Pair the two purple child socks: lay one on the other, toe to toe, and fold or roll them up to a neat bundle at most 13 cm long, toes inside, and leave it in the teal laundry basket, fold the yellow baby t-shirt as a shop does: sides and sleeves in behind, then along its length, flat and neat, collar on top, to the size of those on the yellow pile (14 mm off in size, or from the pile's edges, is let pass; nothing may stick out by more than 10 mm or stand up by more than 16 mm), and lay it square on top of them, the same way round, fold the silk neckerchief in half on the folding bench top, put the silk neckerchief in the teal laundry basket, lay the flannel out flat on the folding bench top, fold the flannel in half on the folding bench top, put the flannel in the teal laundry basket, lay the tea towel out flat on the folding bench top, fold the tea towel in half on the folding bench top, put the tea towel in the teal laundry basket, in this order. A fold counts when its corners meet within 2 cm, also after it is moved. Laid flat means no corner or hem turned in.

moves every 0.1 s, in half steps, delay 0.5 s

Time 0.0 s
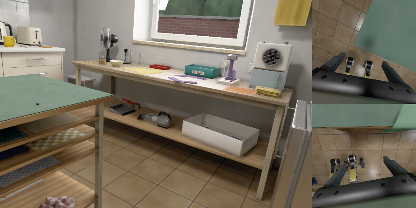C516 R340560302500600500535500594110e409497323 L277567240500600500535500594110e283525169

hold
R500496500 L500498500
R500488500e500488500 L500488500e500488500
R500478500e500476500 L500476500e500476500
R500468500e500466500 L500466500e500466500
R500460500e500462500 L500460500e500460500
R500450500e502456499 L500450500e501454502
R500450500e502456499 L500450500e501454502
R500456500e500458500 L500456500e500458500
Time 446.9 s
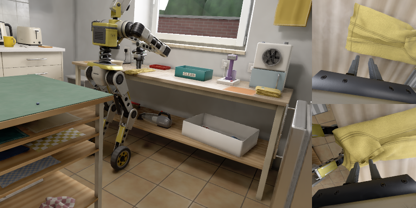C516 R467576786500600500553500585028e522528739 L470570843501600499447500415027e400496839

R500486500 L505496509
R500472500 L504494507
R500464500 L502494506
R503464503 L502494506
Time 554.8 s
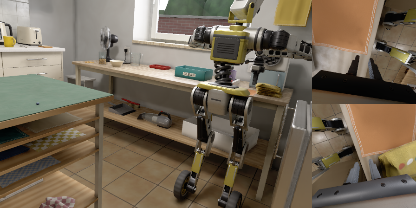C516 R675566647500600500556500583029e733505603 L635569674500600500445500417027e574505711

hold
hold
hold
hold
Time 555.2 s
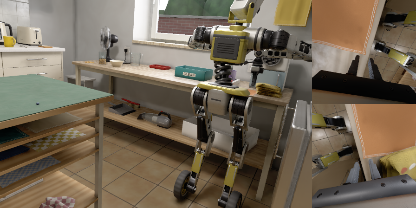C516 R675567646500600500554500584029e733506604 L635570673500600500446500416027e574505711

hold
R503524500 L500520500
R506548500 L500540500
R506562500 L500554500
R504564502 L500554500
R503554500e496520498 L500546500
R503538500 L500534500
R503520500 L502518499
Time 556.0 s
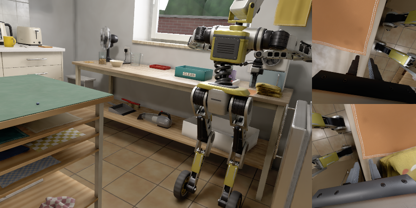C516 R675574647500600500554500584029e732508603 L635575673500600500446500416027e574507711

hold
L500500500
hold
hold
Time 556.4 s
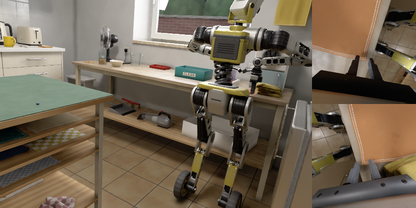C516 R676583647500600500554500584029e731513603 L635583673500600500446500416027e575512710

R500502500498500501495 L500500500500500500496
hold
hold
hold
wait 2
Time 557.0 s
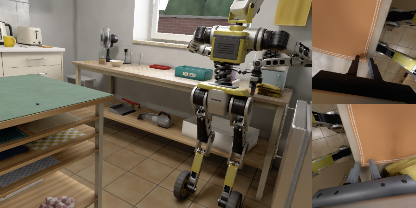C516 R676584647500600500554500584028e731513603 L635584673500600500446500416027e575513710

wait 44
R500502500500500500493 L500500500500500500493
hold
hold
hold
R500502497500500500496 L500500500500500500497
hold
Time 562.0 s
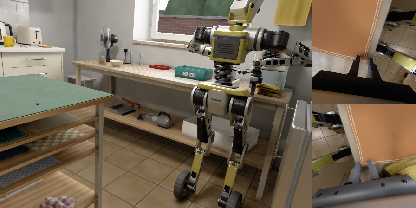C516 R676584647500600500554500584024e731513603 L635584673500600500446500416021e575513710

hold
hold
R500502500498500501496 L500500500500500500496
hold
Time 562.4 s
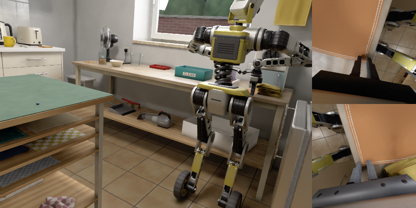C516 R676584647500600501553499585014e731513603 L635584673500600500446500416013e575513710

hold
hold
R502502499499500498497
hold
R499502498500502500506 L501500502500500500503
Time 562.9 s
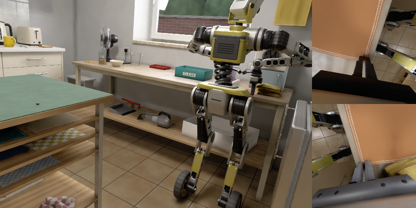C516 R676584647500600500553500585009e731513603 L635584673500600500446500416009e575513710

L501500502500500500503
L500500500500500500495
R502502499500500500497
hold
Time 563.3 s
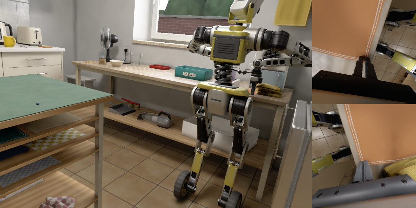C516 R676584647500600500553500585002e731513603 L635584673500600500446500416009e575513710

R500502500498500501507
hold
hold
hold
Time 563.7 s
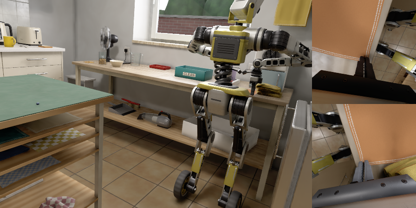C516 R676584647500600501554499584000e731513603 L635584673500600500446500416004e575513710

R502502499500500500495 L500500500500500500495
hold
hold
hold
hold
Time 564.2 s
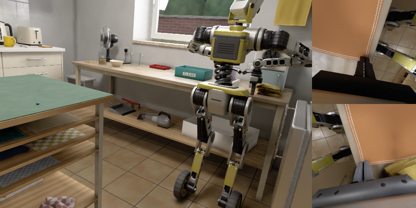C516 R676584647499600500554500584004e731513603 L635584673500600500446500416004e575513710

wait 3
R500490503 L500488503e500488503
R498476504 L500476506e498482504
R498464507 L500466506e495476507
R496462508 L499464508
R499468508 L499468508
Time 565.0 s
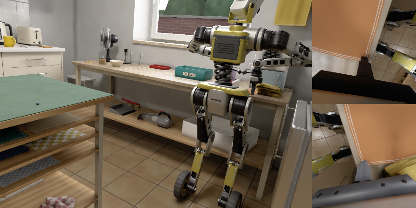C516 R676584647499600500554500584000e731513602 L635584673500600500446500416000e575513710

R500476506 L498476504
R500486503 L500488500
L500496500
hold
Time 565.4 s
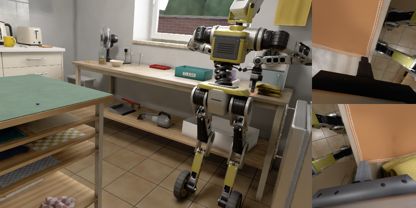C516 R676578648499600500554500584000e732510604 L635578675500600500446500416000e574508711

hold
R502504499500500500510 L502504499500500500510
R502508499500500500520 L503506497500500500520
R502510496 L503510497
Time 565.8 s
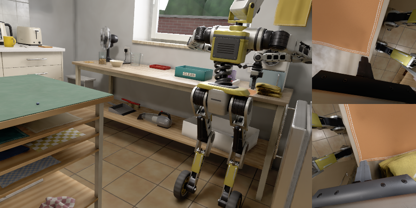C516 R676574649499600500554500584000e732509604 L634574675500600500446500416000e573507711

R503510495500500500511 L502512496500500500511
R503512495 L502512496
R503514495500500500505 L502512496500500500505
R503514497 L502514499
R502514499 L500516500
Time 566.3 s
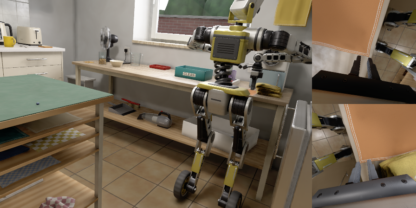C516 R676576648499600500554500584020e732509604 L635575675500600500446500416020e574507711

R500516500 L500516500
R500518500 L500518500
R500520500 L502520499
R500520500 L500520497
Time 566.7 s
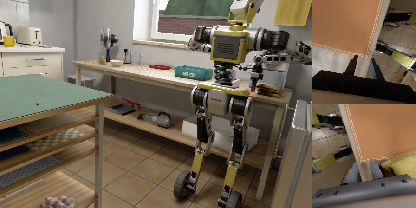C516 R677579648499600500554500584036e732511603 L635579674500600500446500416036e575509711

R499516498 L500516500
R500512500 L500510503
L500506500
hold
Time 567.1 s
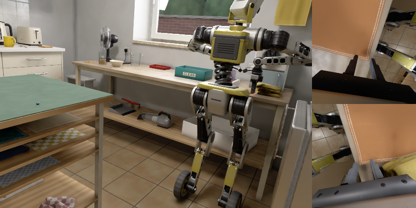C516 R677582647500600500554500584036e732513602 L635582674500600500446500416036e575511710

hold
R500506500500500500496 L500504500500500500496
hold
hold
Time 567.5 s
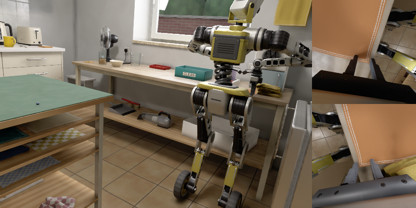C516 R677584647500600500554500584036e731514602 L635584674500600500446500416036e575512710

hold
R500506500500500500496 L500504500498500501496
hold
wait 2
R502506499498500501497 L500504500500500500497
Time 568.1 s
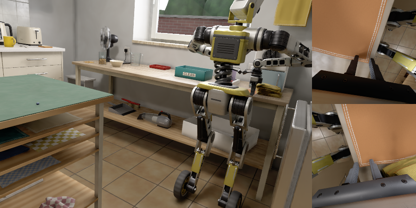C516 R677584647500600501554500584033e731514603 L635584674500600501446501416032e575512710

R502506499498500501497
hold
hold
R502506499499500498495 L498504501500500500496
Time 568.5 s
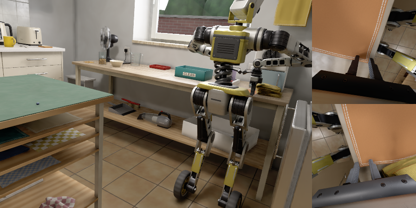C516 R677584648500600501554499584029e731514603 L635584674500600500446500416028e575512710

hold
hold
hold
R502506499498500501497 L499504498498500501496
hold
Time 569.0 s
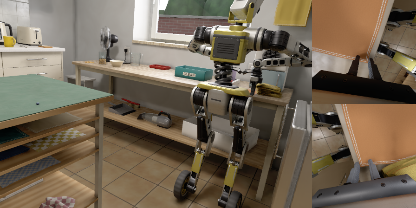C516 R677584648500600500554500584023e731514603 L635584674500600501446500416023e575512710

hold
L498504501500500500500
R500506497500500500495 L498504501500500500496
hold
